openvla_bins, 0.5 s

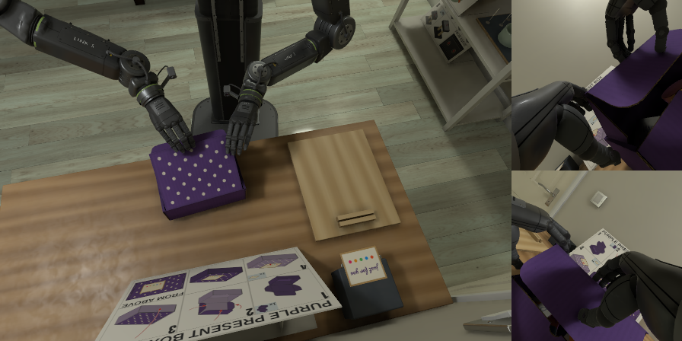R -172 -75 787, 32 72 62, 50 43 -75, 43, tips 13 13 104, 18 69 106, 3 68 105, -11 70 102, -22 69 93. L -54 -61 821, -15 95 29, 19 -26 95, 70, tips 12 2 104, 18 -80 105, 3 -81 105, -11 -81 102, -24 -82 89. Base. Camera 1636, 2 -41 -91

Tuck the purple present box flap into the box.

132 148 142 133 126 129 160 127 123 128 128 129 128 128 129 128 128 128 128 128 128 128 128 128 128 128 128 128 221 128 128 128 128 128 128 128 128 128 128 128 128 128 128 128 128 128 128
